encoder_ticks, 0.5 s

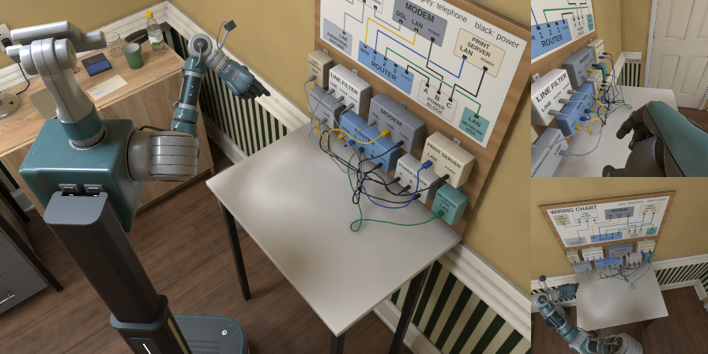R joints 39 -16 10 97 -87 -115 106, 510 -309 310, 32 -53 -79, -83 -56 4, 25, tips 15 19 124, 15 74 125, 6 44 74, -10 40 66, -22 39 59. Torso joints 866. Base. Camera -626 -485 1248, 64 11 -76, 8 -99 -8
2492,1871,2162,3155,1056,738,3248,25,15,19,124,15,74,125,6,44,74,-10,40,66,-22,39,59,866,0,0,2048

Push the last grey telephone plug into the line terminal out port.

done
